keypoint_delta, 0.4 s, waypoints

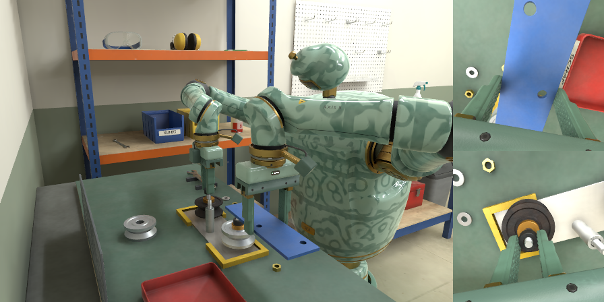R -51 335 867, 2 100 -1, 41 -1 -91, 23. L 75 297 582, 1 100 0, -89 0 -45, 66. Base. Camera 446, 0 26 97, 100 0 0

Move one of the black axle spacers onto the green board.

R456476495510500479491501520 L501498500509499505490499496
